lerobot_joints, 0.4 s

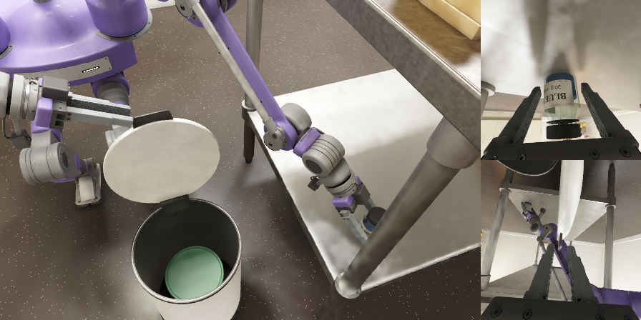R joints -16 14 131 59 69 -97, 367 142 626, 0 87 -50, -100 -2 -4, 21. L joints 30 71 129 -3 37 15, 604 618 321, 51 43 -74, -64 77 0, 69. Torso joints 10. Camera 860 193 1062, -59 21 -78, 33 94 1
{"right_j1.pos": -15.6, "right_j2.pos": 13.8, "right_j3.pos": 131.1, "right_j4.pos": 58.9, "right_j5.pos": 69.5, "right_j6.pos": -96.9, "right_grip.pos": 27, "left_j1.pos": 30.4, "left_j2.pos": 70.7, "left_j3.pos": 129.2, "left_j4.pos": -2.9, "left_j5.pos": 36.6, "left_j6.pos": 14.6, "left_grip.pos": 86, "t1.pos": 9.5}

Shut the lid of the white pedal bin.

{"right_j1.pos": -16.6, "right_j2.pos": 19.7, "right_j3.pos": 130.2, "right_j4.pos": 59.5, "right_j5.pos": 68.3, "right_j6.pos": -90.6, "right_grip.pos": 18, "left_j1.pos": 30.3, "left_j2.pos": 70.0, "left_j3.pos": 129.8, "left_j4.pos": -3.1, "left_j5.pos": 36.6, "left_j6.pos": 14.7, "left_grip.pos": 94, "t1.pos": 9.5}
